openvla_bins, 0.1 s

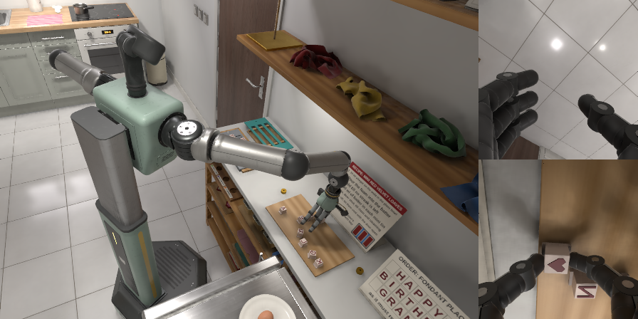R 357 252 1329, -11 77 63, -79 31 -52, 20, tips 0 -21 144, 23 98 133, 0 16 145, -23 98 133. L -795 -222 1868, -7 76 65, -87 -36 33, 40, tips 0 29 145, 23 -28 147, 0 -28 147, -23 -28 147. Base. Camera 1104, 6 -75 -66

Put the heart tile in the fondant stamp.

128 128 128 128 128 128 7 128 129 127 128 126 129 128 127 127 128 126 129 128 128 128 128 128 128 81 128 128 128 128 128 128 128 128 128 128 128 128 128 128 128
